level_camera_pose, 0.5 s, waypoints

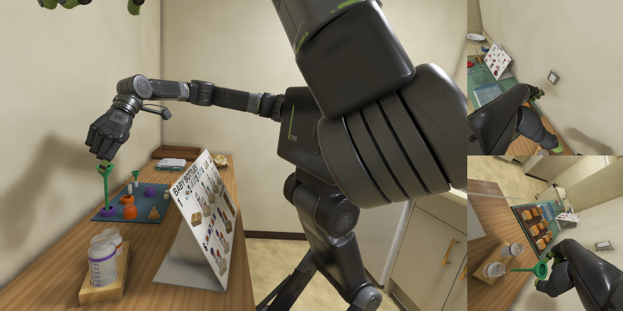R -303 189 511, -37 92 -11, 29 0 -96, 22, tips 15 20 125, 15 73 126, 6 43 71, -10 40 63, -21 39 57. L -176 -105 299, -70 58 41, 43 -12 90, 96, tips 15 12 123, 21 -106 124, 4 -106 125, -13 -107 122, -28 -104 102. Base. Camera 1300, 2 26 97, 100 -9 0
R424547378463592489529500404022t500500500i500500500m500500500r500500500l500500500 L456474325430558541543488590096t500500500i500500500m500500500r500500500l500500500 B500500500

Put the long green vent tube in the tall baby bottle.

R432549356465592486536499407008t500504500i500496499
